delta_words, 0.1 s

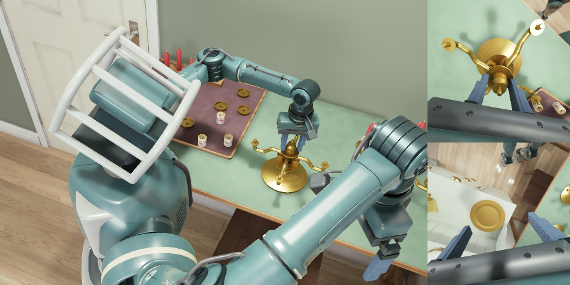R 247 567 356, 0 100 0, -20 0 98, 110. L 276 904 883, -1 100 1, -100 -1 1, 40. Base. Camera 1040, 3 71 70, 100 -4 0

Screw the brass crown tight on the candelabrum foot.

R right 0 L down 1 ccw 26 tipright 1
